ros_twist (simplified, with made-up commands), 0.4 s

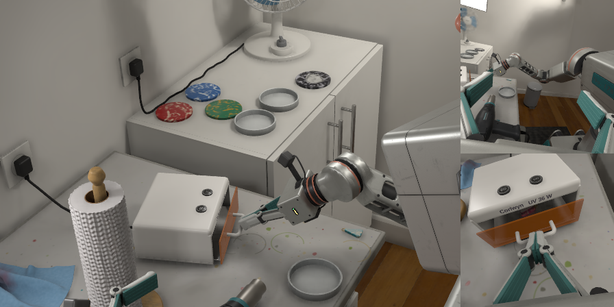R 738 -388 49, 79 16 -59, 20 -98 0, 0. L 525 113 339, -23 -97 -7, -97 23 4, 144. Camera 82 692 1043, 45 -71 -54, -86 -51 -5

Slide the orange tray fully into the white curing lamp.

right_twist: {linear: {x: 0.006, y: 0.001, z: -0.001}, angular: {x: 0.00, y: 0.00, z: 0.00}}
right_gripper: {position: 0.000}
left_twist: {linear: {x: 0.000, y: 0.000, z: 0.000}, angular: {x: 0.00, y: 0.00, z: 0.00}}
left_gripper: {position: 0.144}
